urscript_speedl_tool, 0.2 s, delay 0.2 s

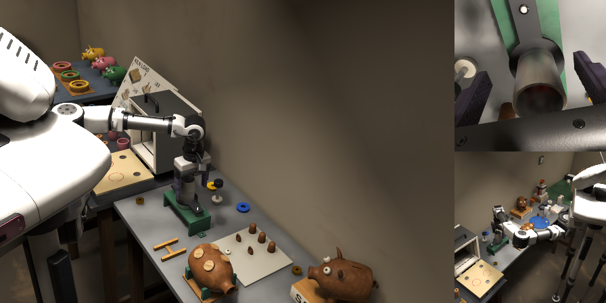R -45 875 1155, -1 100 0, -82 0 -58, 89. Base. Camera 1012, 4 53 85, 100 -8 0

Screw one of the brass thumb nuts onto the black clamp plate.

speedl(in_tool([0.222, -0.059, 0.019, 0.01, 0.02, -0.25]), a=5)
rq_move(141)
set_base([0.000, 0.000, 0.00])
